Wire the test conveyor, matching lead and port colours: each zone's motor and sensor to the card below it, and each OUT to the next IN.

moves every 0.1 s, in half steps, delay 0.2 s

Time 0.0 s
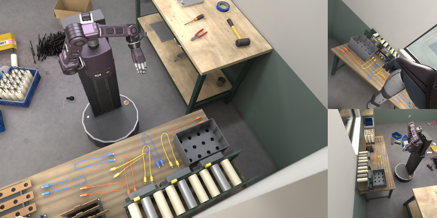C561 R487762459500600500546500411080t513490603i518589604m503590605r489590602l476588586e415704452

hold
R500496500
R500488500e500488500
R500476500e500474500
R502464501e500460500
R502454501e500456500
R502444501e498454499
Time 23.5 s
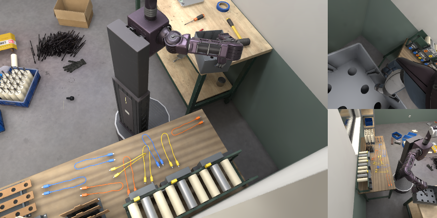C561 R614807512486594532538535414026t513520604i517560606m504558605r491555602l475558592e604724462

hold
hold
R497498501
R497488501
R497472501
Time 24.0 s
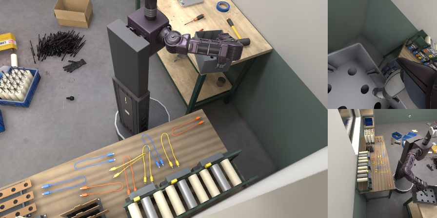C561 R615807512486594532538535414037t513514604i517564605m503564606r490564602l476566592e604724462

R497452501
R497438503e493474483
R497430503e490456491
R497430503e489446496
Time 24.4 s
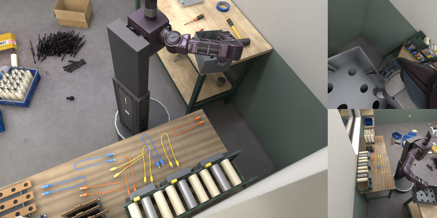C561 R615802512486594532538535414037t513514604i517564605m503564606r490564602l476566592e603722460

R497440503e488448498
R497454501498500499500e489458501
R497474501e494476500
R497488501
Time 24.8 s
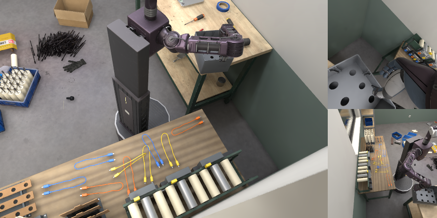C561 R614788513486594532539535415037t513514604i517564605m503564606r490564602l476566592e601712459

hold
hold
hold
B501502494
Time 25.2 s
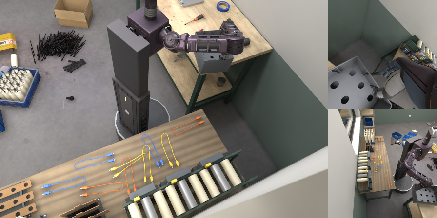C561 R614785513486594531539534414037t513514604i517564605m503564606r490564602l476566592e600709459

B505505483
B509509467
B513512453
B516515441
B519518432
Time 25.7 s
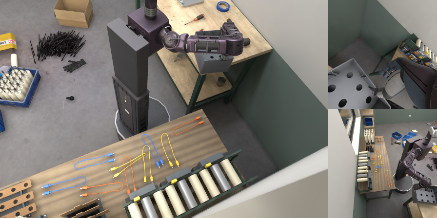C561 R615785509488594532535534413037t513514604i517564605m503564606r490564602l476566592e599709457

B521519426
B522520423
B521519424
B520519427
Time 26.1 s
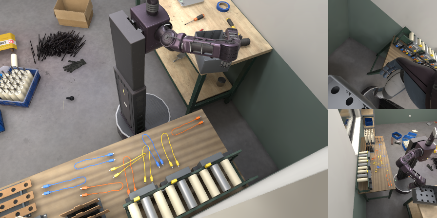C561 R616785496494594534518534408037t513514604i517564605m503564606r490564602l476566592e590709447

B518517434
B516514444
B512511456
B508508470
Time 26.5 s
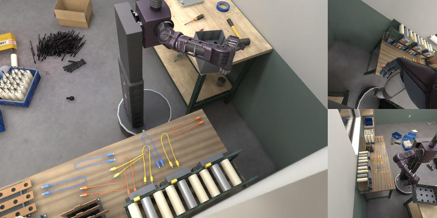C561 R614785479501594534496534406037t513514604i517564605m503564606r490564602l476566592e577709436

B503504486
hold
hold
hold
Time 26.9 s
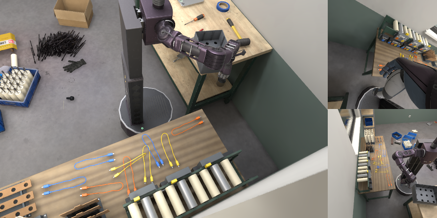C561 R613785473504594534489534407037t513514604i517564605m503564606r490564602l476566592e573709434

hold
hold
R499502504
R497512501e499514497
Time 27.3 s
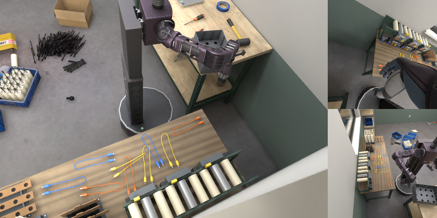C561 R613785473504594534490534407037t513514604i517564605m503564606r490564602l476566592e573709434

R498528499e499530497
R497546501e501544498
R499550502e502546501
R499546502e500544500
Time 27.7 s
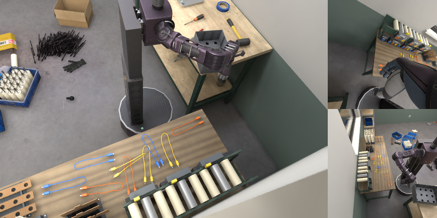C561 R613789473504594534490534407037t513514604i517564605m503564606r490564602l476566592e574714434

R499542502e498544499
R497544503e499548497
R497540501e499544497
R497534501e497538497
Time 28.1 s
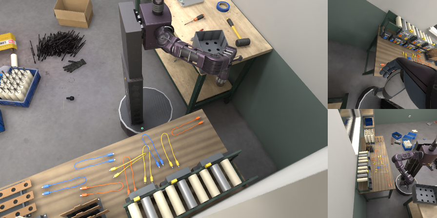C561 R613798473504594534490534407037t513514604i517564605m503564606r490564602l476566592e574721434

R499518502e495528496
hold
hold
hold
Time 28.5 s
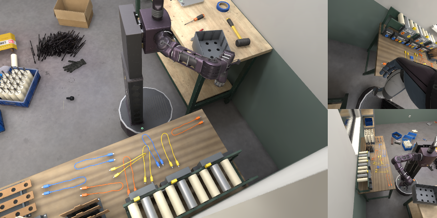C561 R613805473504594534490534407037t513514604i517564605m503564606r490564602l476566592e574729434

hold
hold
Rt500499500i501502500m500501500
Rt500493501i501509501m500506500r500493497l501497500
Rt500484501i502518501m501514501r501478486l503484496
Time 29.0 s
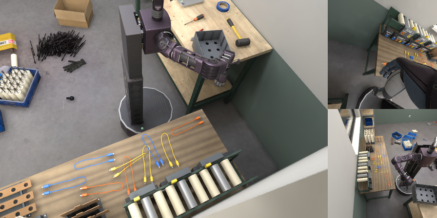C561 R613805473504594534490534407037t513514604i517564605m503564606r490564602l476566592e573729434

Rt500478499i502519499m502521500r502471469l505470483
Rt500482497i502515497m502520499r502478459l505470465
Rt500490498r501492472l503484464
Rr500499487l501495478
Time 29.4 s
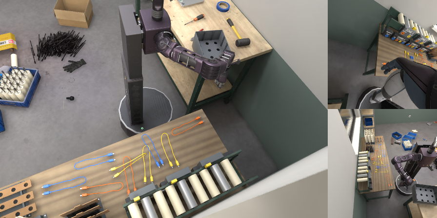C561 R613805473504594534490534407073t512496605i519583606m504581606r491537580l480542582e573729434

Rr500500498l500500493
Rr500500498l500500498
R497500501r500500498
R496502505502502501500
R493506508505504504500r500500498l500500499
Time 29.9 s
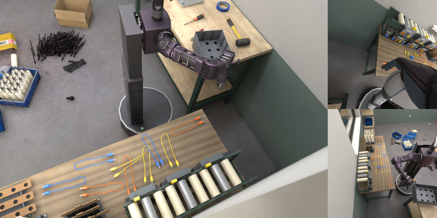C561 R613805473504594534490534407080t512490603i520585606m505590605r492534558l482532552e573729434

R489510513508506507500l500500499
R486514518510506509500
R483516526513510511500i500504499r500500499
R479516531517512514500
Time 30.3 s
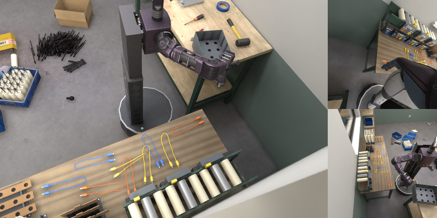C561 R611807475501592538485538409080t512490603i520585606m505590605r492534556l482532551e574730434

R476520534520516517500e504528495
R473520538523518520500
R472520541527522521500
R470518547528524524500
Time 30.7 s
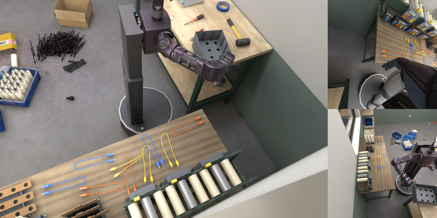C561 R607810482497587549473546416080t512490603i520589604m505590605r492534556l482532551e575733434

R471516551531528527500e504538495
R472512554532532529500e501540492
R476508555532536531500e499540491
R480504556533540534500e497540491
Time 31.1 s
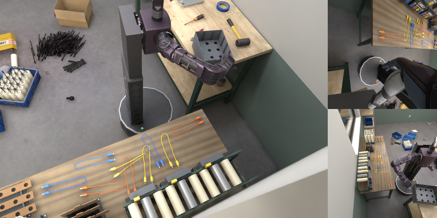C561 R601814493493572569446555436080t512490603i520589604m505590605r492534556l482532551e576741433

R486500556535546535500e492542487
R493496554536550539500e492544487
R503492549535554541500e489544490
R515488545534556543500e485542487
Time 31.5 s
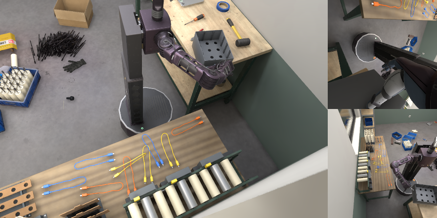C561 R598813505502553585418549471080t513490603i520589604m505590605r492534556l482532551e576749432

R525486540534558545500t499500500e487542489
R537484535532560544500m500496501e486546491
R543484529530558543500i497497501m500494502e484542491
R545484523530552543500i497497501m499492502e487544496
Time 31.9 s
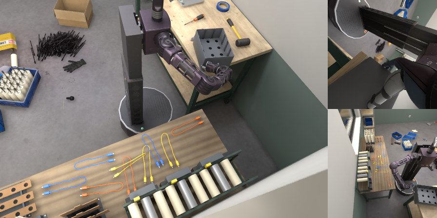C561 R603811512521538590404527511080t513490603i522591603m506595604r492534556l482532551e574756430

R547480524531544542500i496498501m499491502e489548501
R544476527531538540500m498490502e492552506
R539472528532530538500i496502499e491552508
R537472523534526536500i499501500m498493501e489554509
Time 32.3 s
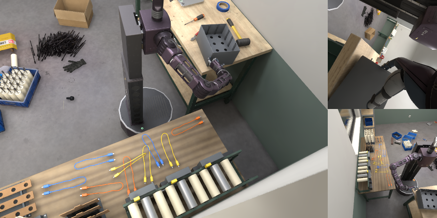C561 R613807516542529586411492545080t513490603i520588605m506591605r492534556l482532551e571765429

R537470514537524535500i501502499m498495501e486558510
R541472503538526533500e478562510
R542476486539528534500i501501500m499501500e470562507
R542480467541528536500m501505499e463560505
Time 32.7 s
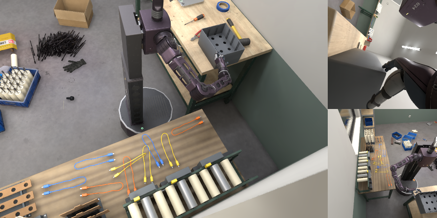C561 R621801519551520584427459554080t513490603i520590604m505585606r492534556l482532551e569776431

R543486447543530537500m501505499e455560502
R541492425543534537500e448558500
R539500405543536535500e438556497
R533508387543538535500e432552497
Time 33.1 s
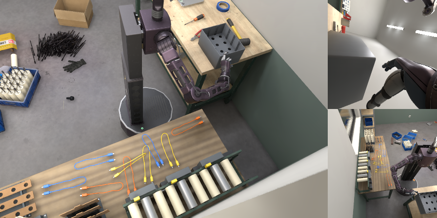C561 R630797510563511577452428550080t513490603i520590604m505589605r492534556l482532551e562788433

R522516381540538532500e429550500
R512520390531536527500e426550507
R508522416519534525500e430558521
R507518452504534520500e436566540
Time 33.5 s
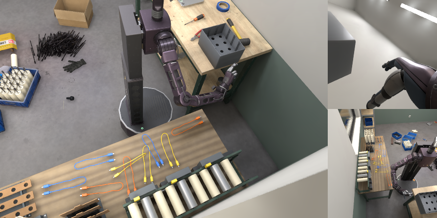C561 R637800486579509561484407534080t513490603i520590604m505589605r492534556l482532551e549798432

R515510473493538516500e445568558
R521498475487544513500e459562567
R522490459488554511500e466556571
R517482434489562507500e470550572
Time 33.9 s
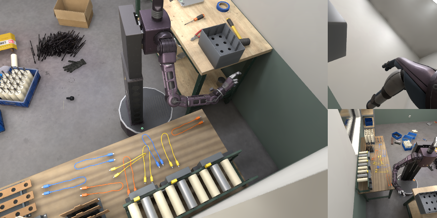C561 R640803475590519540506406533080t513490603i520589604m505589605r492534556l482532551e536810439

R504476409495572503500e474544574
R485472384498580499500e473540577
R460470365503588497500e474534580
R430468353504592493500e473530582
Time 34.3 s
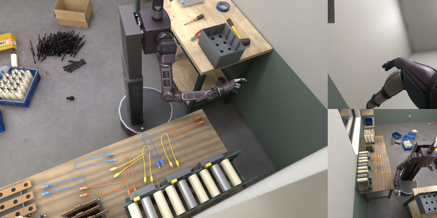C561 R642800458597525495525408530080t513490603i520589604m505589605r492534556l482532551e530820453

R397470351506598489500e475524584
R362466354503600484500e477520585
R326462361500606481500e480516588
R288458374495612477500e488510582
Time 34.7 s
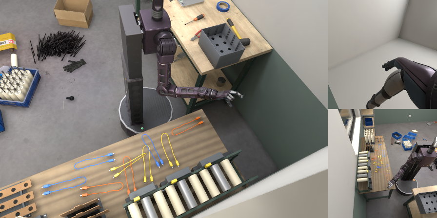C561 R624794426575522438533406507080t513490603i520589604m505589605r492534556l482532551e524826468

R255452387490618474500e500504571
R253454401491614476500e519502544
R282468408499600477500e543500510
R319490410512584477500
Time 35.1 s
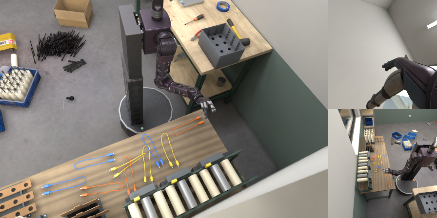C561 R577785399512511401515402491080t513490603i520589604m505589605r492534556l482532551e520829484

R346508406523568474500
R366526408531556468500
R382542417535544463500e585478439
R393556429539536458500e585470439
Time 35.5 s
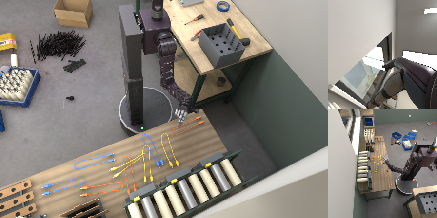C561 R539785381462523410490403479080t513490603i520589604m505589605r492534556l482532551e530828482

R405566442538528454500e577466439
R420574455537522451500e568462440
R435580468533518452500e560462446
R451582478531512451500e553460448
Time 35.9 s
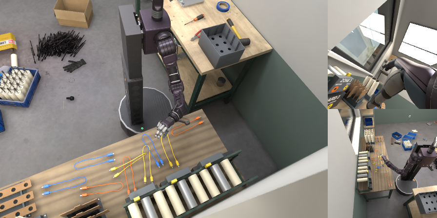C561 R516798369454557432455419462080t513490603i520589604m505589605r492534556l482532551e545823470

R465582484526508452500e547460452
R478580491524506453500e540460456
R489576496519506456500e534462461
R497568501516504459500e528464465
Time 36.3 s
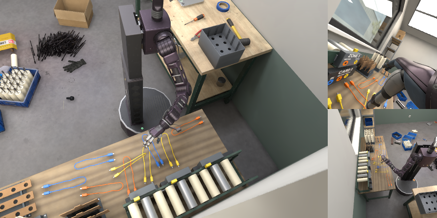C561 R506817365473582449428448454080t513490603i520589604m505589605r492534556l482532551e555816460

R505562504513502460500e523468468
R510554503510500463500e518470472
R514546502506500468500e516474476
R516540503505502472500e513476479
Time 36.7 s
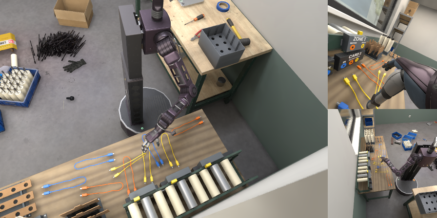C561 R507831365498591459416476451080t513490603i520589604m505589605r492534556l482532551e561809453

R515532505504502476500e510480482
R513524504502500482500e507484485
R510518503502500486500e506488489
R508512502501500490500e503492490
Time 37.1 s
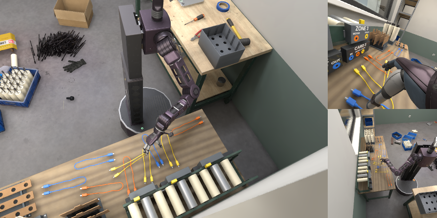C561 R510839365515591462413494452080t513490603i520589604m505589605r492534556l482532551e563804449

R506504502500500494500e502494494
hold
hold
R499502504t500501500i500498501m500499500
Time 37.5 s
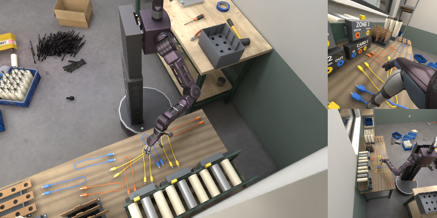C561 R512842366521590462413500451080t513490603i520589604m505589605r492534556l482532551e564802448

R499518504t500511501i500486501m500488500
R499538502t500512501i500488501
R504556495t500514501i500489500m500488500
R508562488t500512500i500490500m500488500e476520503
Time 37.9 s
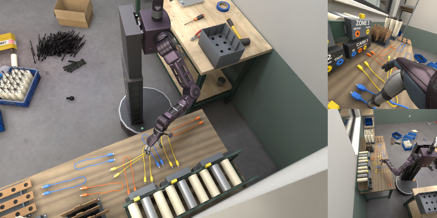C561 R512844366521590462413500451073t513496604i520581606m505583605r492534556l482532551e564803448

R511552485t500512500i500489500m500488500e469524505
R511536485t500504500i500499500m500498500e472522503
R507518492t501517497i500493499m500493498r500500498l501501498e481514500
Rt500503500i500498500m500497500r500500499l501500499
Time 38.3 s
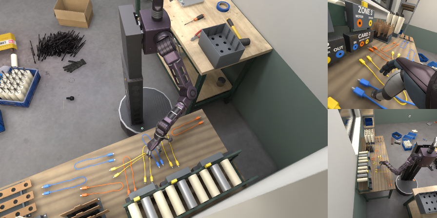C561 R514856363521590462413500451045t513511605i520568606m505568605r492534556l482532551e559807449

Rt501517497i499489499m500489498r500500499l500500498
Rt499496501i500499500m500499501r500500501l500500501
hold
hold
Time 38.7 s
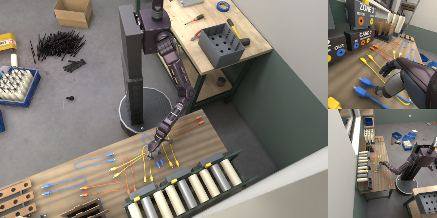C561 R514857362521590462413500451027t513522603i519562605m505562604r492534554l482533549e557809449

hold
R501500503
hold
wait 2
R504506493t500505500i500495500m500495500
